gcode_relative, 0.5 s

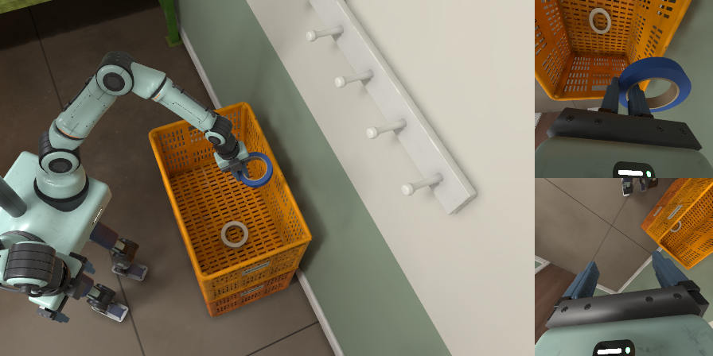R 286 -174 1257, 0 0 -100, 0 100 0, 94. L 447 358 915, 33 -3 -94, 72 65 23, 20. Camera 664 -239 2237, -9 42 -90, 94 35 6

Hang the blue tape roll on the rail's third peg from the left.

T2 G91 G1 X26.9 Y-5.3 Z121.6 A9.7 B-17.5 C0.7 S0.0
